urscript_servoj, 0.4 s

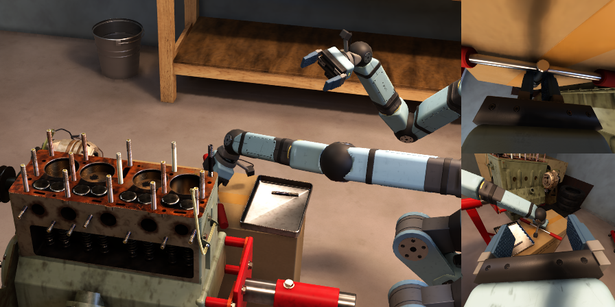R joints 31 24 -10 126 -121 60 -25, 570 -180 987, 66 75 -7, 72 -61 34, 94. L joints 86 -6 -119 37 -99 58 -106, 849 30 683, 47 18 -86, -36 93 0, 17. Torso joints 81. Camera 440 1823 2032, 16 -82 -56, -98 -20 2
servoj([0.5429, 0.4181, -0.1771, 2.2038, -2.1170, 1.0435, -0.4305]) # right
rq_move(0) # right
servoj([1.5093, -0.0975, -2.0840, 0.6459, -1.7301, 1.0148, -1.8430]) # left
rq_move(210) # left
set_torso([0.081])

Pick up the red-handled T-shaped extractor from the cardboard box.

servoj([0.5434, 0.4180, -0.1774, 2.2058, -2.1183, 1.0444, -0.4293]) # right
servoj([1.6168, -0.0257, -2.0623, 0.8013, -1.7209, 1.0713, -1.7609]) # left
rq_move(255) # left
